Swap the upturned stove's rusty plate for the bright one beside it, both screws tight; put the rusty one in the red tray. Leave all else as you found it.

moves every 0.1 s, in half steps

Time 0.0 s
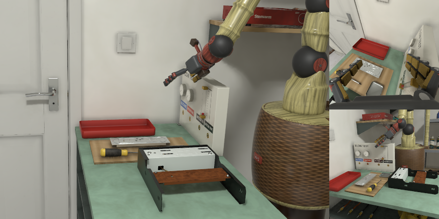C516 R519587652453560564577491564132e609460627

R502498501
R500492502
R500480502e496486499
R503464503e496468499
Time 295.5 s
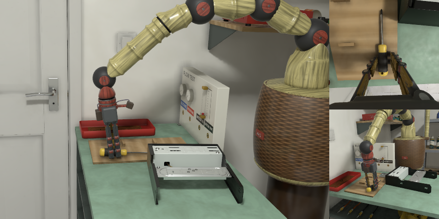C516 R460648613513599504526500403042e535514623

R500460500498500500503
R504436499497502507500
R515426503497502515516
R532426505496504528500
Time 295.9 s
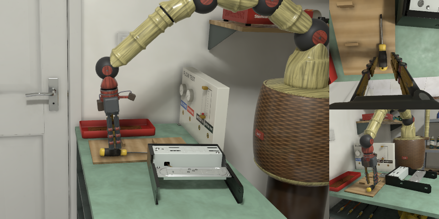C516 R461637613508600502525500403047e539502624

R549436507494506536500
R559444507493506541512
R557446507493504541500
R549454507494504534508
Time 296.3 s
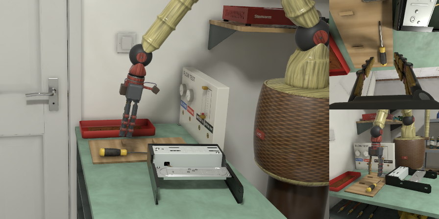C516 R472625615479598498521502402066e555478626

R536464506494502526500
R521478503495502515500
R511490502
R502496501500500500500
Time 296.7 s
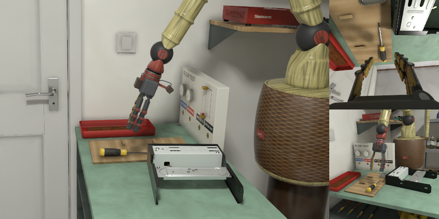C516 R477620615466594495519502402070e562470627

hold
hold
R504494501
hold
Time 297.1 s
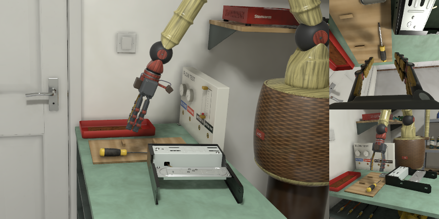C516 R477620615466594495519502402070e562470627

hold
hold
hold
hold
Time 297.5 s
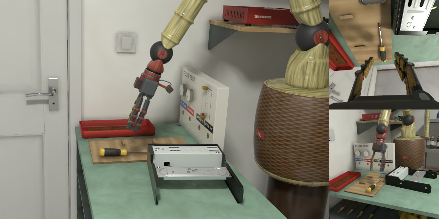C516 R477620615466594495519502402070e562470627

hold
hold
hold
hold
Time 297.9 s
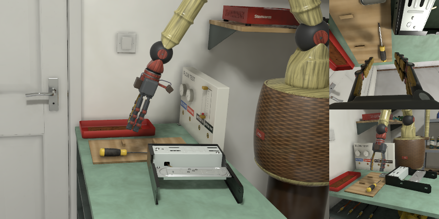C516 R477620615466594495519502402070e562470627

done
